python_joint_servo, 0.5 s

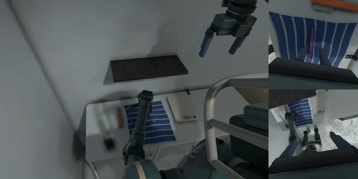R joints 157 19 -125 74 149 -105 43, 396 -130 591, 0 0 -100, 0 -100 0, 110. L joints 34 -7 -23 76 6 -109 106, 502 69 63, 2 2 -100, 99 -15 1, 38. Torso joints 475. Base. Camera 18 263 864, 66 -18 -73, -21 -98 4
right.servo_j([2.736, 0.334, -2.184, 1.291, 2.603, -1.832, 0.742])
right.gripper.move(0.110)
left.servo_j([0.589, -0.116, -0.396, 1.326, 0.106, -1.904, 1.851])
left.gripper.move(0.038)
torso.move(0.475)
base.move(0.000, 0.000, 0.000)

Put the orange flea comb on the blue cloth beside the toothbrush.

left.servo_j([0.638, 0.071, -0.482, 1.341, 0.263, -1.821, 1.284])
left.gripper.move(0.041)
